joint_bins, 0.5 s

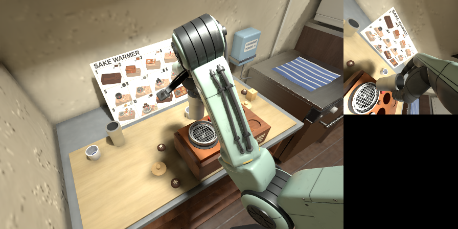R joints 52 22 126 -34 -113 -10, 290 -454 291, -38 -11 -92, 29 -96 0, 32, tips 19 21 149, 19 91 150, 8 54 76, -13 52 68. Torso joints 749. Base. Camera 391 -29 651, -3 -69 -72, -99 11 -7

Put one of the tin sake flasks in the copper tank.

170 97 163 145 132 112 37 128 128 128 128 128 128 128 128 128 128 128 128 128 128 128 128
